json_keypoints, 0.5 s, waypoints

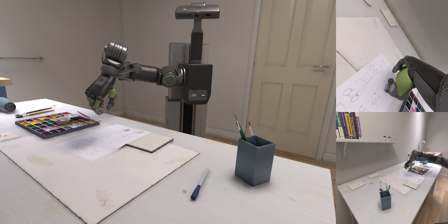R 447 -454 125, -24 4 -97, 75 -62 -22, 13, tips 19 31 98, 21 70 97, 7 50 71, -12 46 64, -26 44 58. Camera 1197 -370 317, -95 18 -25, 18 98 2
{"arm": {"points": [476.7, -459.3, 241.6, 435.2, -444.3, 128.9, 459.6, -464.6, 121.9], "thumb": [18.7, 31.0, 97.5], "index": [20.7, 69.8, 97.5], "middle": [6.5, 49.6, 70.5], "ring": [-11.9, 46.0, 63.5], "little": [-25.7, 43.7, 57.7]}}

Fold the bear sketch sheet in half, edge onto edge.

{"arm": {"points": [424.2, -491.8, 199.8, 384.0, -453.2, 92.3, 405.8, -474.9, 81.3], "thumb": [18.7, 30.5, 97.5], "index": [20.4, 69.8, 97.8], "middle": [6.5, 49.6, 70.6], "ring": [-11.9, 46.0, 63.6], "little": [-25.7, 44.3, 57.5]}}
